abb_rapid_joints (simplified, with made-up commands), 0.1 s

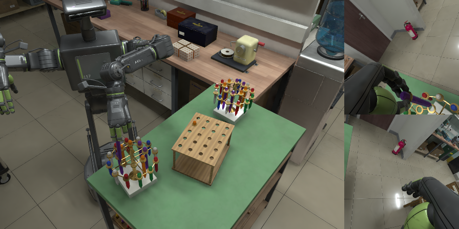R joints 129 68 -82 114 -85 98 -134, 397 -299 414, -1 1 -100, 100 0 -1, 96, tips 15 -12 123, 21 106 124, 4 106 125, -13 107 122, -28 104 102. L joints 120 17 -103 70 90 -72 51, 613 59 354, 0 0 -100, -100 5 0, 10, tips 14 -35 125, 24 -61 125, 6 -59 125, -10 -42 59, -22 -41 54. Torso joints 460. Base. Camera 1297 84 1067, -71 18 -68, 25 97 0
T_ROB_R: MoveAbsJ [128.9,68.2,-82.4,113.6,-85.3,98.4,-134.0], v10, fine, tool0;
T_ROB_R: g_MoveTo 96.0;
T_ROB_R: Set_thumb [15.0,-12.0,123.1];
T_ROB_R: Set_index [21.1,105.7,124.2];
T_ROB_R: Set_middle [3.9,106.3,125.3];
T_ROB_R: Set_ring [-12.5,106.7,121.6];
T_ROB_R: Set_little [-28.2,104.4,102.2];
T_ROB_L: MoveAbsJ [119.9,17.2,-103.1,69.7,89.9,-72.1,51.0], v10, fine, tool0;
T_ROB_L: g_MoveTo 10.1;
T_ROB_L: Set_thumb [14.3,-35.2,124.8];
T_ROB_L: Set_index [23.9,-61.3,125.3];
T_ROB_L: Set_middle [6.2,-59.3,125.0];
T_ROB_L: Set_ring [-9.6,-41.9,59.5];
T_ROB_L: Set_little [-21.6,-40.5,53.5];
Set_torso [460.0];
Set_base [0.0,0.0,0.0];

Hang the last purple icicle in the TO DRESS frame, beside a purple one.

T_ROB_R: MoveAbsJ [128.9,68.3,-82.3,113.6,-85.2,98.4,-134.0], v10, fine, tool0;
T_ROB_L: MoveAbsJ [119.4,17.8,-103.3,71.1,89.0,-71.4,52.1], v60, fine, tool0;
T_ROB_L: g_MoveTo 0.0;
T_ROB_L: Set_thumb [15.2,-40.7,123.3];
T_ROB_L: Set_index [23.1,-56.8,123.8];
T_ROB_L: Set_middle [6.2,-58.6,124.8];
T_ROB_L: Set_ring [-9.7,-41.4,60.1];
T_ROB_L: Set_little [-21.4,-40.5,53.4];
Set_base [0.1,0.0,0.0];
